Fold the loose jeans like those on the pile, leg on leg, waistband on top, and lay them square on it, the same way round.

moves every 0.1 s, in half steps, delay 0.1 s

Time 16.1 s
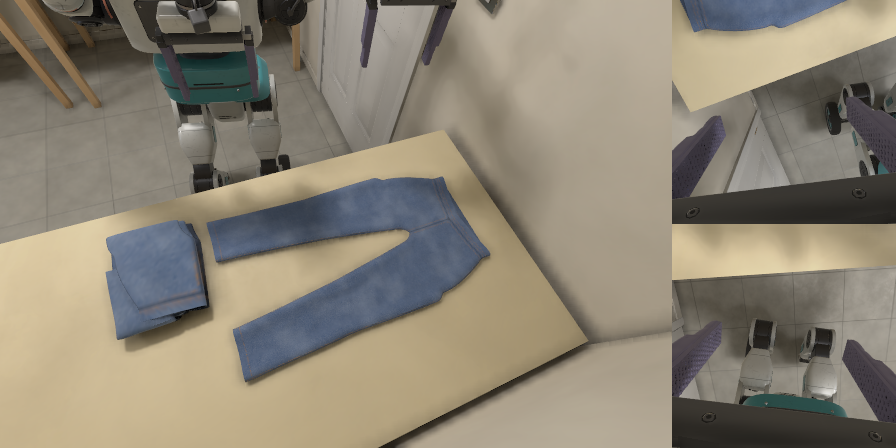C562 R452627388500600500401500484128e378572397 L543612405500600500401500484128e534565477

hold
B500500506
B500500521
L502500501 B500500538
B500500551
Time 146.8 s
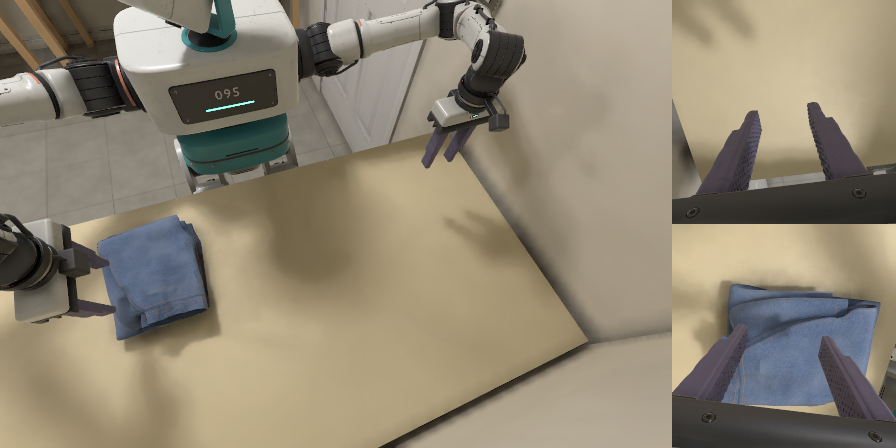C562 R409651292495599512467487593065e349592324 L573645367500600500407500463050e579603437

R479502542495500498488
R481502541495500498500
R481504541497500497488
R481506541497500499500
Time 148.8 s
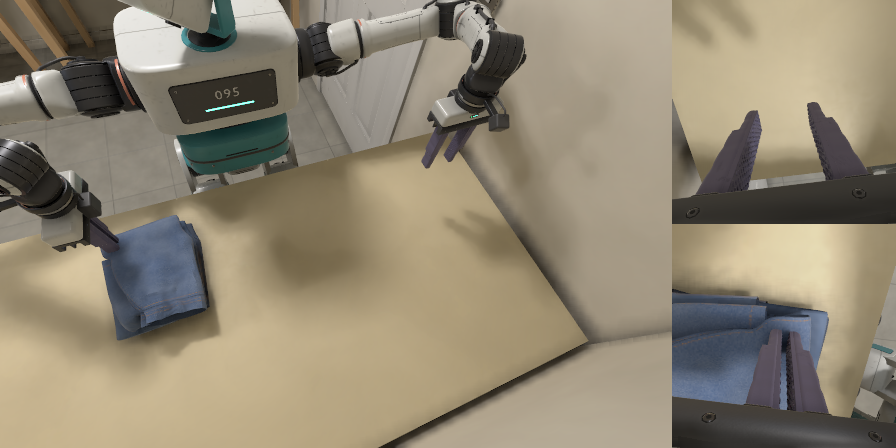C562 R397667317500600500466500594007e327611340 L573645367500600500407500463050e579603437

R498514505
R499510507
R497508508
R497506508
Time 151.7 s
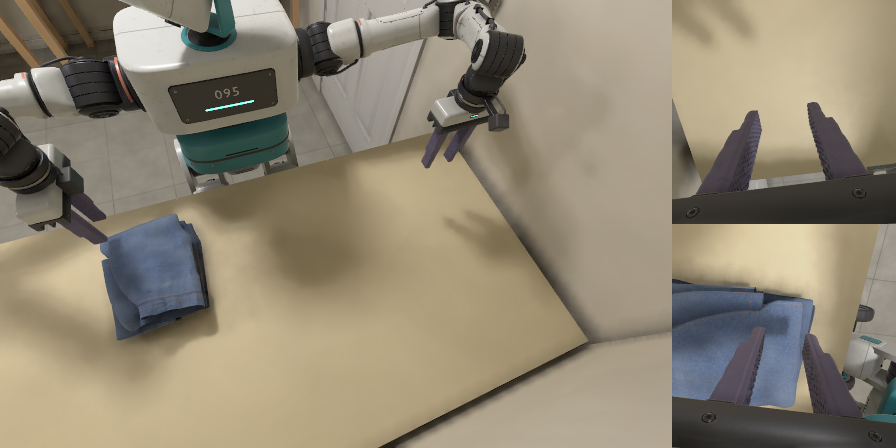C562 R398651319500600500466500594061e329604339 L573645367500600500407500463050e579603437

R538456483500500500524
R545456478
R549458477500500500520e545444478
R551460476
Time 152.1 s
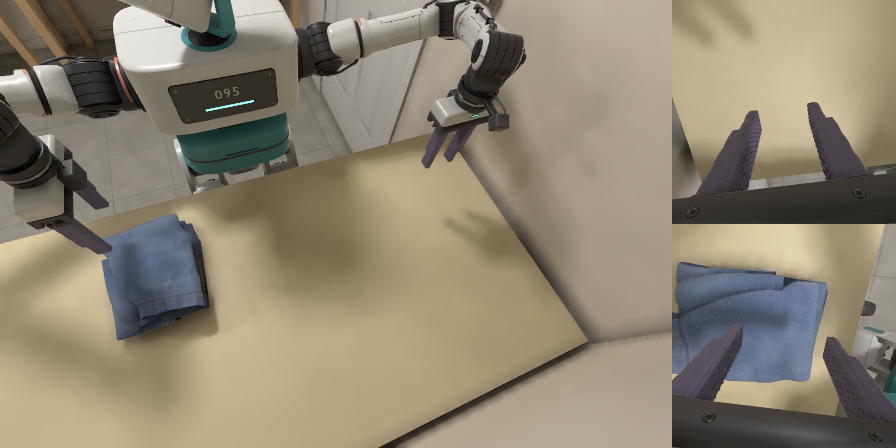C562 R408641315500600500466499594105e338592334 L573645367500600500407500463050e579603437

R551460476499500498514
R548466479
R543470479500500500509
R538474481
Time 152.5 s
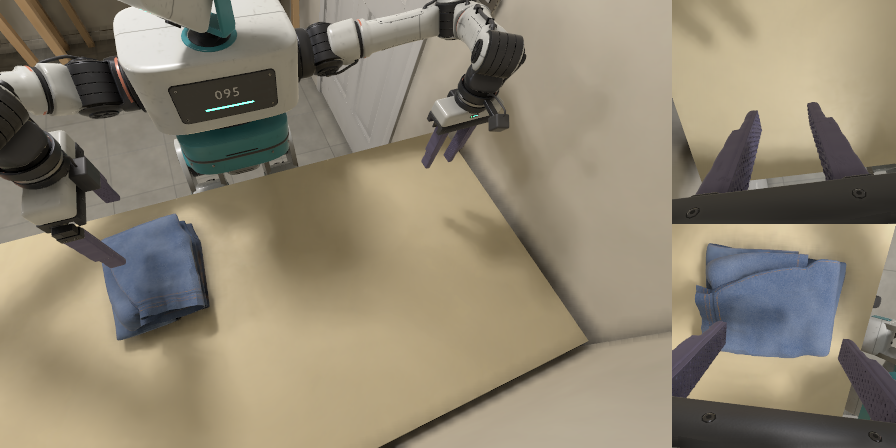C562 R418633310500600501466499594128e348584329 L573645367500600500407500463050e579603437

R531478486
R518488492
hold
hold
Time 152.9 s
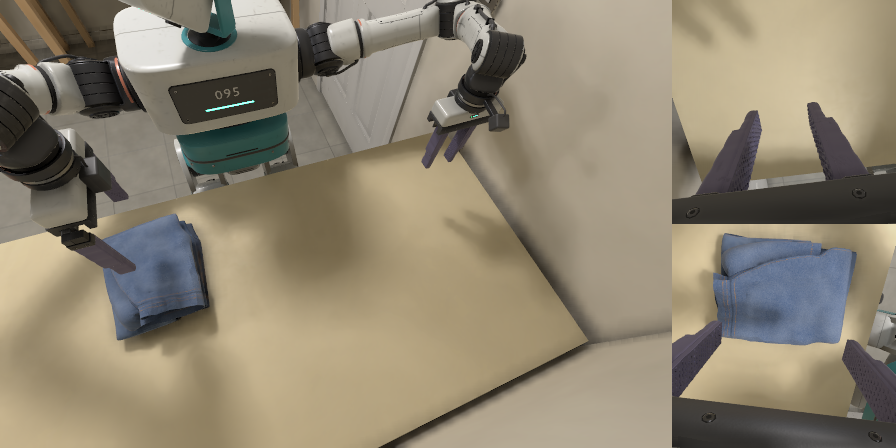C562 R423630308500600501466499594128e353581328 L573645367500600500407500464050e579603437

hold
hold
hold
hold
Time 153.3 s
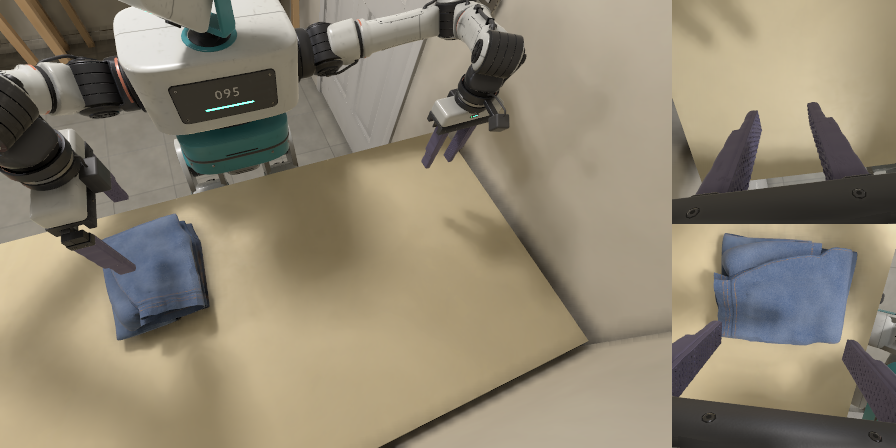C562 R423630308500600500466499594128e353581328 L573645367500600500407500463050e579603437

hold
hold
hold
hold
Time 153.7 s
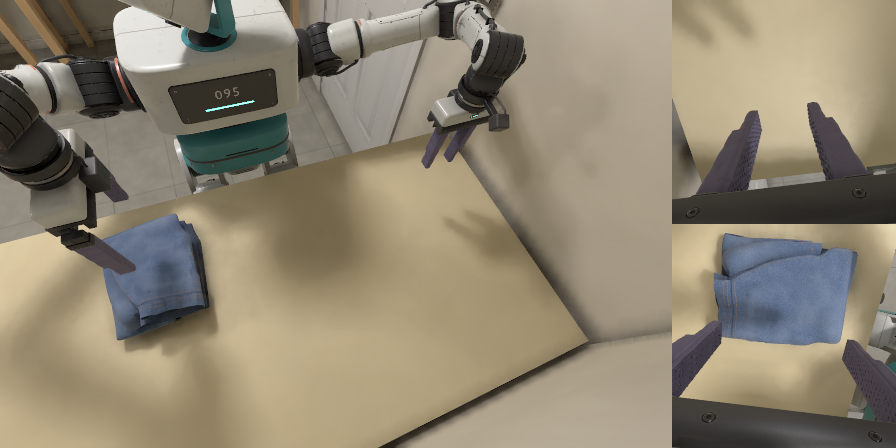C562 R423630308500600500466500594128e353581328 L573645367500600500407500463050e579603437

done
